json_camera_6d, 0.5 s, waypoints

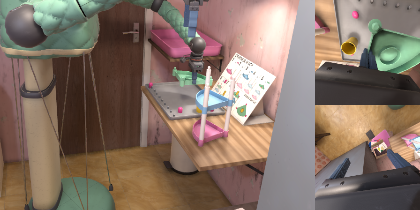R 91 -222 1080, -5 91 42, -3 -42 91, 110. L 203 -132 2103, -5 90 42, -20 -42 88, 2. Base. Camera 1712, 5 -91 -42
{"right": {"position": [0.091, -0.222, 1.080], "rotation": [-0.998, -0.034, -0.054, -0.034, -0.423, 0.905], "gripper": 0.110}, "left": {"position": [0.203, -0.132, 2.103], "rotation": [-0.977, 0.040, -0.207, -0.204, -0.424, 0.882], "gripper": 0.002}, "base": [0.000, 0.000, 0.000]}

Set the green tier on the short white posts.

{"right": {"position": [0.092, -0.221, 1.080], "rotation": [-0.998, -0.034, -0.054, -0.034, -0.423, 0.906], "gripper": 0.110}, "left": {"position": [0.208, -0.187, 2.005], "rotation": [-0.674, 0.279, -0.684, -0.737, -0.322, 0.595], "gripper": 0.000}, "base": [0.000, 0.000, 0.000]}
